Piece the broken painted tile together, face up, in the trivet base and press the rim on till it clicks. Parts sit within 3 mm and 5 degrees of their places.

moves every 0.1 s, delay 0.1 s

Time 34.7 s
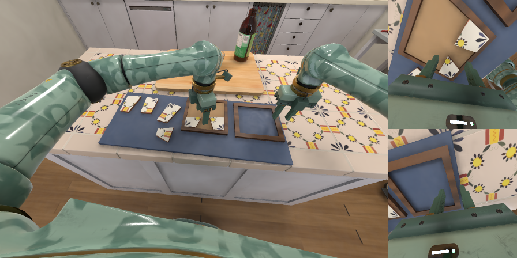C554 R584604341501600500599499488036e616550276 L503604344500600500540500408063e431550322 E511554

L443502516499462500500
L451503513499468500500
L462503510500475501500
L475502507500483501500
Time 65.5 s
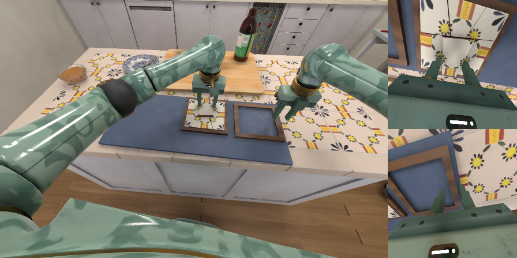C554 R584604341501600500599499488036e616550276 L515608359500600500401500513049e455560319 E511554

L500501499
L500501498
L500502499
hold
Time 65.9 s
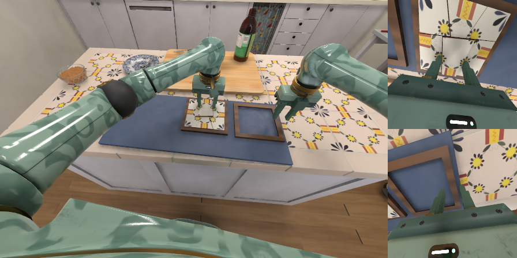C554 R584604341501600500599499488036e616550276 L515609359500600500401500513049e455561319 E511554

L500500499
hold
hold
hold
R500503499 L500500500500501500510
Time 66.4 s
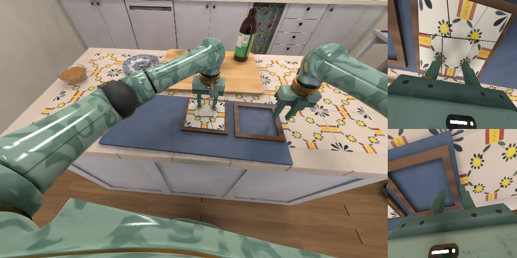C554 R584604341501600500599499488036e616550276 L515609359500600500401500513049e455561319 E511554

R501507499 L500500500500501500507
R502511500
R501513500
R500511499
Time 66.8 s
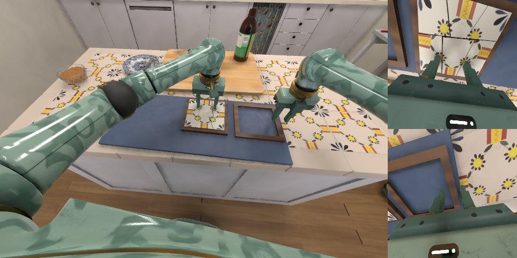C554 R584609341501600500599499488036e616553276 L515610359500600500401500514056e455561319 E511554

R500507499
R500504500 L499499499
R500502500501500500471
hold
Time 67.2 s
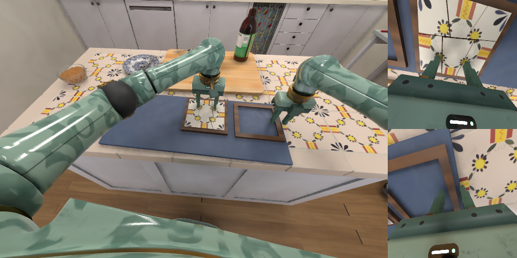C554 R584611341501600500599499488027e616554276 L515610359500600500401500514056e455561319 E511554

hold
hold
R500498499 L500498500
R500493499 L500491499
R500487500 L500481499
